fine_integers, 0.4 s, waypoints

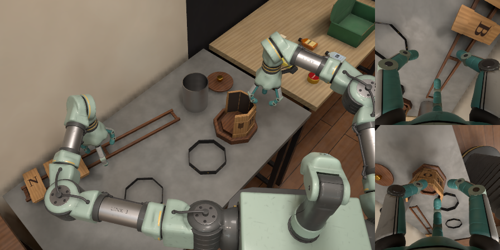R 567 30 209, 4 0 -100, -99 16 -4, 47, tips 0 -31 146, 28 15 146, -27 16 147. L 364 598 124, -1 -3 -100, 4 100 -3, 85, tips 0 51 147, 44 -25 146, -43 -25 146. Base. Camera -262 214 1131, 60 7 -80, 7 -100 -3
56705,2993,20929,-20204,23664,-346,4705,0,-3147,14647,2760,1540,14626,-2736,1562,14671,36388,59818,12448,-620,-31299,431,8466,0,5051,14656,4370,-2541,14646,-4305,-2527,14624,0,0,0

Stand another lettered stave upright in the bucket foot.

56695,2996,20931,-20208,23668,-342,4692,0,-3116,14640,2776,1536,14620,-2746,1570,14666,36780,69842,8339,9477,-29741,264,8538,0,5074,14658,4414,-2573,14640,-4335,-2550,14626,-2,1,2
